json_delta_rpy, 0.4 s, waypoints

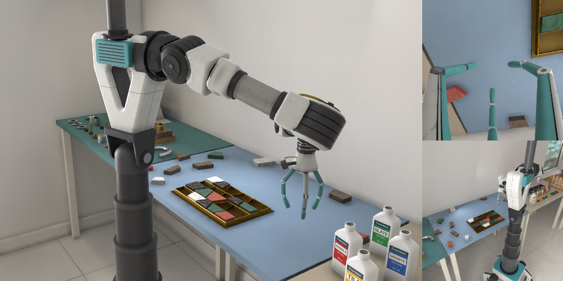R 380 -399 62, 0 1 -100, 85 53 0, 84, tips 0 -48 199, 42 24 199, -42 24 200. Base. Camera -891 -990 752, 75 58 -31, 61 -79 0

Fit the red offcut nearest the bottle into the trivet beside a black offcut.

{"arm": {"position": {"x": 20.5, "y": -158.0, "z": -9.8}, "rotation": {"roll": -0.4, "pitch": -0.1, "yaw": -4.0}, "thumb": {"thumb_x": 0.0, "thumb_y": -0.2, "thumb_z": 0.0}, "index": {"index_x": 1.1, "index_y": 0.5, "index_z": 0.0}, "middle": {"middle_x": -0.6, "middle_y": -0.2, "middle_z": 0.0}}, "base": {"forward": 0.0, "left": -0.2, "turn_left": 0.0}}
